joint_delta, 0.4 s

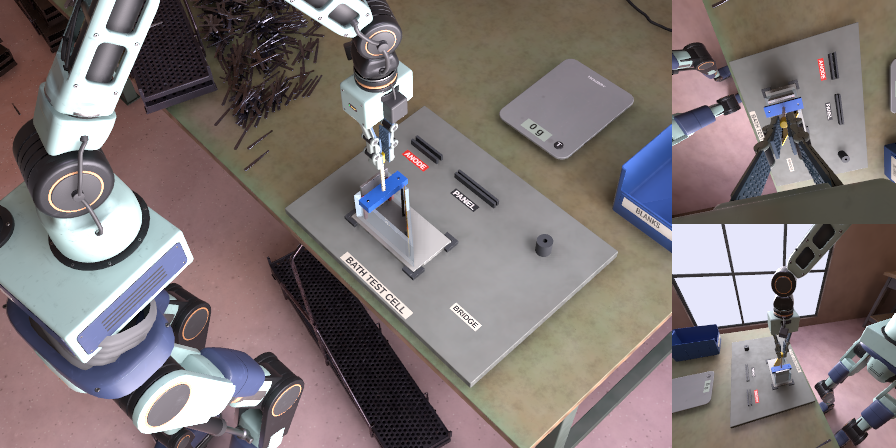R joints 21 31 -6 112 7 38 -113, 439 -192 205, 1 2 -100, 99 -16 1, 11. Torso joints 376. Camera -216 -786 1290, 38 43 -82, 64 -76 -9

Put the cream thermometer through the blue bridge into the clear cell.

R496552496504525444478489
